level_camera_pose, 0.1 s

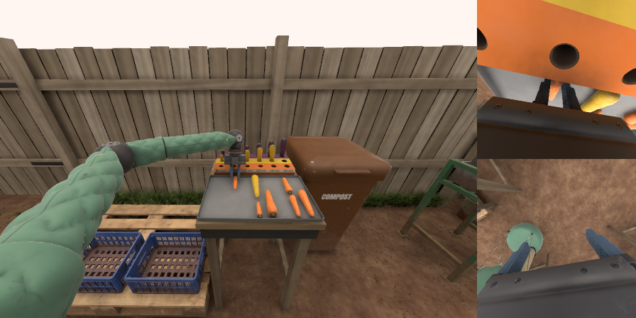R 667 206 140, 0 100 0, 98 0 -21, 110. L -19 476 702, 0 93 -36, 100 0 -1, 22. Base. Head 12 27. Camera 500, 0 46 89, 100 0 0
R667551285500600500598500479110 L495619426500593464600500499022 B500500500 E500500

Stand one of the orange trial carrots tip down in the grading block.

L495618426500595468600500500018
